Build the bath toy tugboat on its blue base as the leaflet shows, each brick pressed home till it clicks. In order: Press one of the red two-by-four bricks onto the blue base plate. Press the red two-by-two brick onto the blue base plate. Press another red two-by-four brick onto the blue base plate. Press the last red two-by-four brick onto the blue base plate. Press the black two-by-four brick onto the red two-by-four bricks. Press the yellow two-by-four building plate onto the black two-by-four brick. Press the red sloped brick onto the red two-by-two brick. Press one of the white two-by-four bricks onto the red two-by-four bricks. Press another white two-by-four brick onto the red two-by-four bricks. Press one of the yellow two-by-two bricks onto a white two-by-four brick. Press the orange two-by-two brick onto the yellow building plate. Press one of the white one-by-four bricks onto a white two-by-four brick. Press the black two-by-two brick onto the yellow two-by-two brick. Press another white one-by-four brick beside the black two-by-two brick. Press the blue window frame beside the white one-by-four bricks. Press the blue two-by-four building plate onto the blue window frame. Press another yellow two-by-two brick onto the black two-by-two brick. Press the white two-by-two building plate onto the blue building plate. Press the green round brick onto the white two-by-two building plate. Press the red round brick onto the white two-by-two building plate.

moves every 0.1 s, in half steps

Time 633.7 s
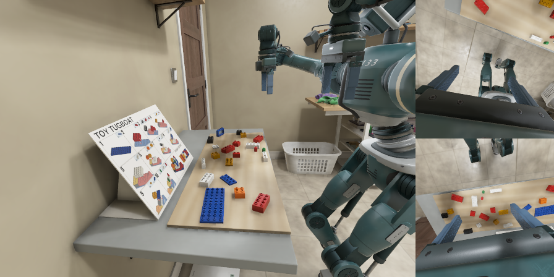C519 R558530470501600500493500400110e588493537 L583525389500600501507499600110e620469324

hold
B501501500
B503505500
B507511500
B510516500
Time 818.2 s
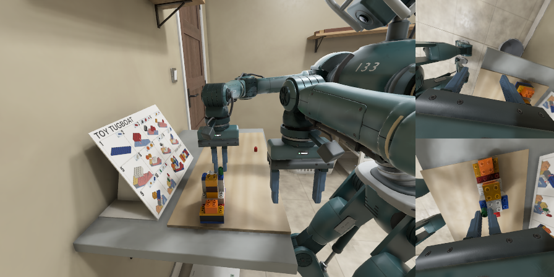C519 R504574387501600501400501509014e533522455 L541570343500600500400500510072e553521268

hold
hold
R500500500500500500510
R500500500500500500509
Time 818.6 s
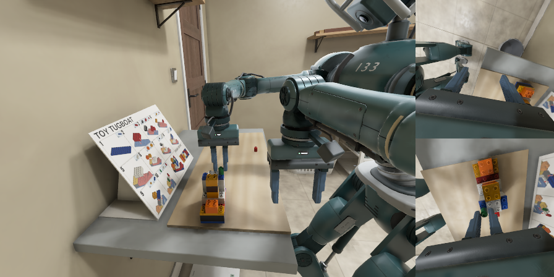C519 R504574387501600501400501509022e533522455 L541570343500600500400500510072e553521268

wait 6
R500502500
hold
hold
hold
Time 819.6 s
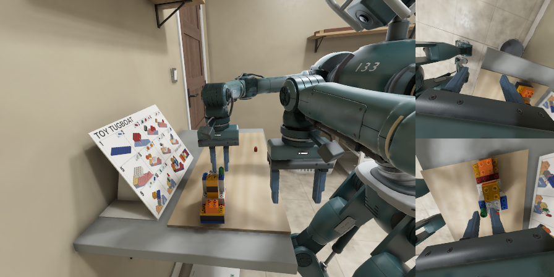C519 R504574387501600501400501509023e533522455 L541570343500600500400500510072e553521268

R500490500
R500480502
R507468511
R512464524500500500504
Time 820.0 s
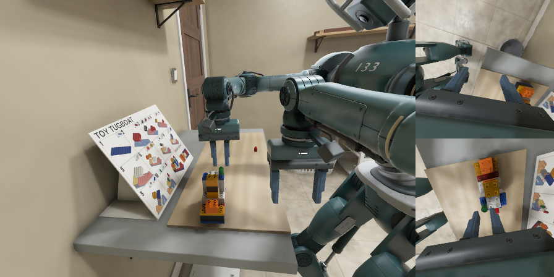C519 R505569388501600501400501508023e533520456 L541570342500600500400500510072e553521268

R522466548
R534474570
R546486596
R557496616500500500500
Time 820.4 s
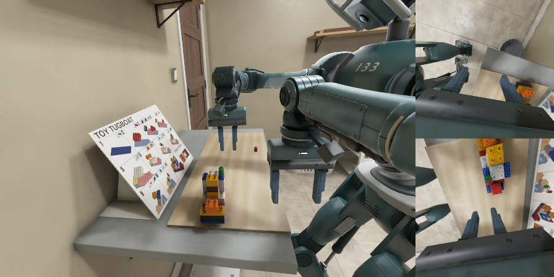C519 R513564405500600501400500509027e538518472 L541570342500600500400500510072e553521268

R563502624e565502622
R564506628e581500620
R562518629
R565532630
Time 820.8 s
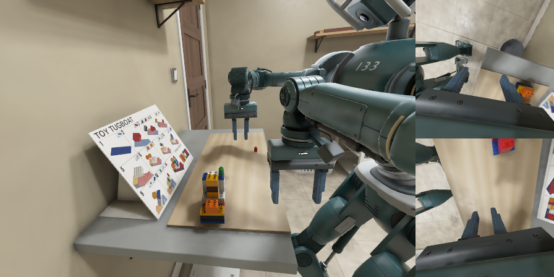C519 R526567433500600500400500508027e555519498 L541570342500600500400500510072e553520268

R565548630500500500500
R563562631
R562568627
R561566621
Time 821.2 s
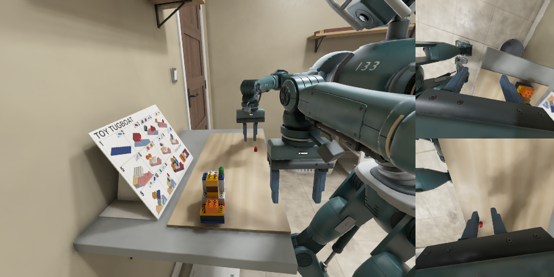C519 R540580460500600500400500508027e585523516 L541570343500600500400500510072e553520268

R552564605
R541558585
R526544557
R516526533
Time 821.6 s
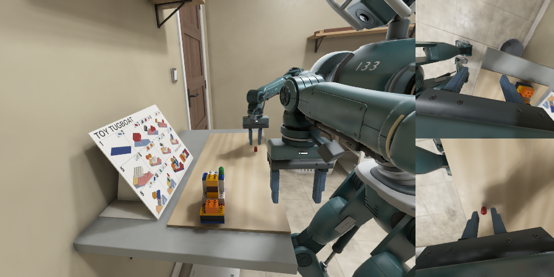C519 R548591476500600500400500508027e606521520 L541569343500600500400500510072e553520268

R506512517
R501504506
hold
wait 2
R500506498
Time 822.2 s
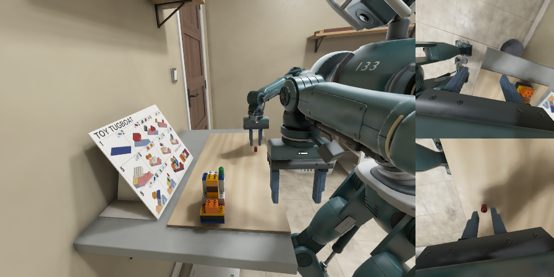C519 R548592478500600500400500508027e608521520 L541570343500600500400500510072e553520268

R500514498
R500520500
R500520500
R500514500
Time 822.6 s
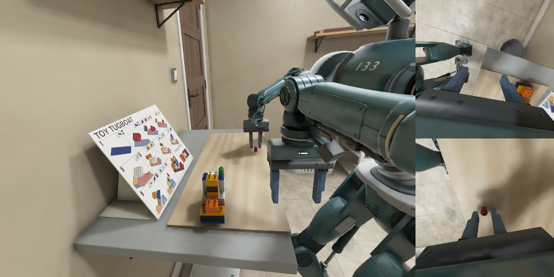C519 R548595478500600500400500508027e607522520 L541570343500600500400500510072e553520268

R498508500500500500479
hold
hold
hold
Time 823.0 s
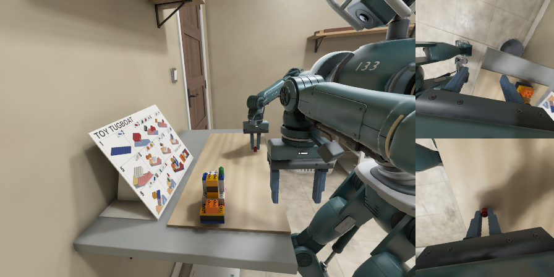C519 R548596478500600500400500508014e607522520 L541570343500600500400500510072e553520268

hold
hold
R499490496
R496476491
R486456477
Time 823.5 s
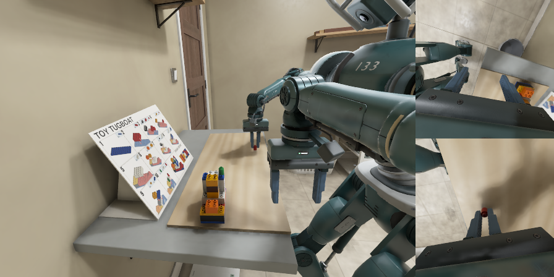C519 R547593476500600500400500509014e607522520 L541570343500600500400500510072e553520268

R473438457
R457426432e420502491
R444420413e390496482
R434416397
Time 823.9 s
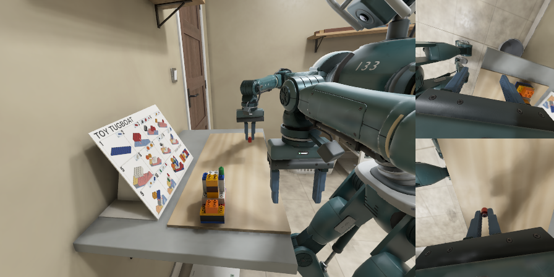C519 R537577461500600501400500508014e591522518 L541570343500600500400500510072e553520268

R429418386
R425422380498500500500
R423432381
R426452382e388470404
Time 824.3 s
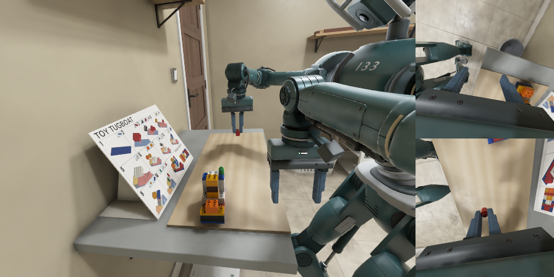C519 R521561435500600500400500509014e561518503 L541570343500600500400500510072e553520268

R425470380e400476395
R423486381e413488388
R423500381e426496382
R424520385e440500381
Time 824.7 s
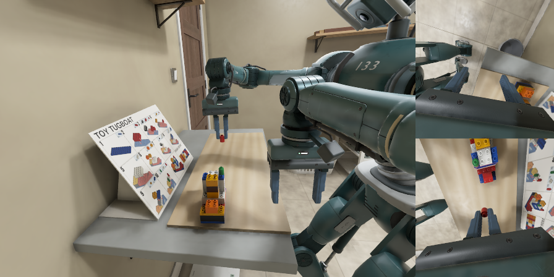C519 R505558409501600500400501509014e541514478 L541570343500600500400500510072e553520268

R428534390
R438546406
R451552426
R465548449
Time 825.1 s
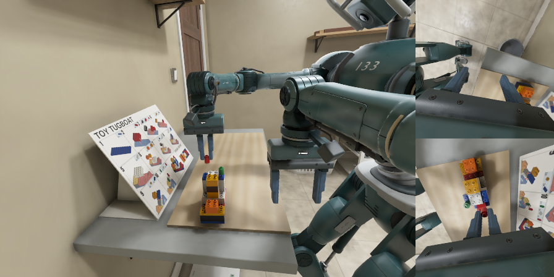C519 R493568390501600500400501509014e533517455 L541570342500600500400500510072e553520268

R476536471
R487520489
hold
R500502500
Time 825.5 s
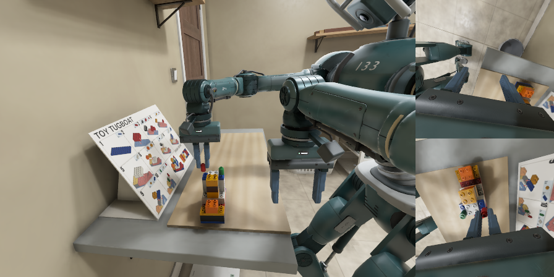C519 R491571388500600500400500509014e533519450 L541570343500600500400500510072e553520268

hold
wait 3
R504506501502502500500
R509510502501502498500
R508510500
